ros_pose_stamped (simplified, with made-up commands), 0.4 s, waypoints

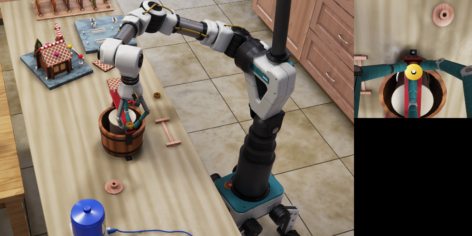R 625 -50 195, 0 0 -100, 77 -63 0, 23, tips 0 -17 199, 16 9 199, -16 9 199. Base. Camera 1202 1118 1435, -41 -61 -68, -86 50 6
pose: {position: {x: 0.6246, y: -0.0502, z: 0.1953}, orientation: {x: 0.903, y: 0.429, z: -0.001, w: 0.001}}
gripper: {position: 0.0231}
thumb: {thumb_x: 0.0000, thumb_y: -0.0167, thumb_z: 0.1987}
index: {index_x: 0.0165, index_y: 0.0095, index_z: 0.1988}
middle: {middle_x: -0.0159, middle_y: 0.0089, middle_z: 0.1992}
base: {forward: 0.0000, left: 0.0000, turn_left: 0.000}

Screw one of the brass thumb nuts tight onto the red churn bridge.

pose: {position: {x: 0.6249, y: -0.0509, z: 0.1952}, orientation: {x: 0.998, y: -0.062, z: -0.002, w: 0.002}}
gripper: {position: 0.0081}
thumb: {thumb_x: 0.0000, thumb_y: -0.0046, thumb_z: 0.1953}
index: {index_x: 0.0016, index_y: 0.0029, index_z: 0.1943}
middle: {middle_x: -0.0005, middle_y: 0.0005, middle_z: 0.1937}
base: {forward: 0.0000, left: -0.0001, turn_left: 0.000}
